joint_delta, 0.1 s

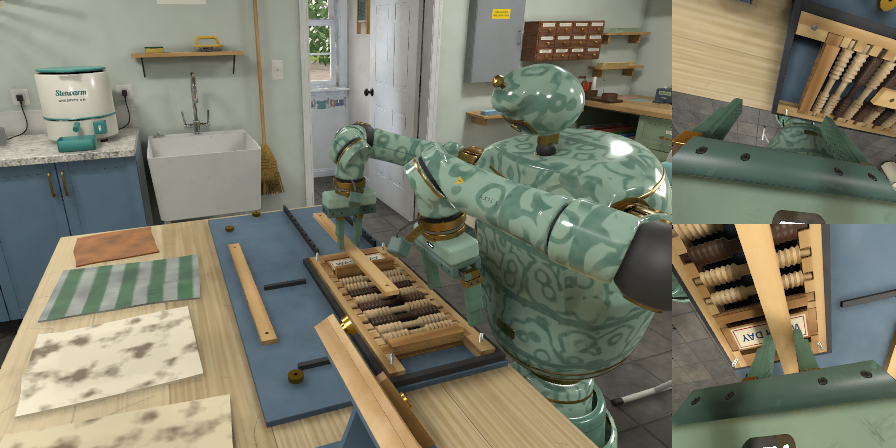R joints 116 51 -89 120 -119 119 -61, 445 -213 973, 1 -3 -100, 100 1 1, 27. L joints 125 41 -91 113 164 -123 116, 410 164 1025, -21 0 -98, 0 -100 0, 110. Torso joints 222. Base. Camera 803 748 1420, -30 -88 -37, -94 33 -1

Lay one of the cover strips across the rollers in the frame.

R482448538560518502614490 L500501500500500500500500 B500500500
